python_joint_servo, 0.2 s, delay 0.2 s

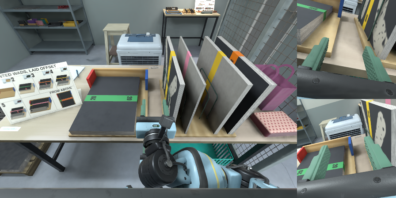R joints 43 13 -72 129 -50 -92 -120, 413 -19 352, 100 1 1, 1 -100 -1, 60. L joints 18 4 -66 78 -87 -64 -77, 413 -17 67, 100 0 0, 0 -100 0, 60. Torso joints 506. Base. Head 0 45. Camera 110 1 674, 71 0 -70, 0 -100 0
right.servo_j([0.750, 0.222, -1.263, 2.254, -0.878, -1.608, -2.091])
right.gripper.move(0.060)
left.servo_j([0.319, 0.064, -1.153, 1.364, -1.520, -1.124, -1.338])
left.gripper.move(0.060)
torso.move(0.506)
base.move(0.000, 0.000, 0.000)
head.move(0.001, 0.780)

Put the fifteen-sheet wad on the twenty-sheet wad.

right.servo_j([0.750, 0.222, -1.262, 2.253, -0.877, -1.606, -2.090])
left.servo_j([0.320, 0.064, -1.153, 1.363, -1.520, -1.123, -1.337])
base.move(0.004, -0.071, 0.000)
head.move(-0.001, 0.780)
